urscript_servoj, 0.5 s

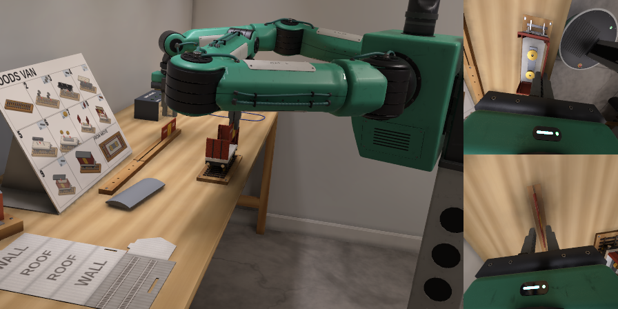R joints 96 -5 -104 47 -76 84 123, 720 73 86, 0 0 -100, -96 -29 0, 21. L joints 90 50 -82 128 95 -97 6, 439 189 128, 0 0 -100, -96 -29 0, 2. Torso joints 593. Base. Camera -123 1309 463, 42 -85 -32, -88 -47 8
servoj([1.6827, -0.0798, -1.8151, 0.8254, -1.3194, 1.4637, 2.1524]) # right
rq_move(205) # right
servoj([1.5651, 0.8696, -1.4244, 2.2404, 1.6536, -1.6895, 0.1029]) # left
rq_move(251) # left
set_torso([0.593])
set_base([0.000, 0.000, 0.0000])

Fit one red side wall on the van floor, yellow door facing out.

servoj([1.5418, 0.8730, -1.4376, 2.2449, 1.6218, -1.6743, 0.1005]) # left
rq_move(254) # left
set_base([0.000, 0.000, -0.0002])
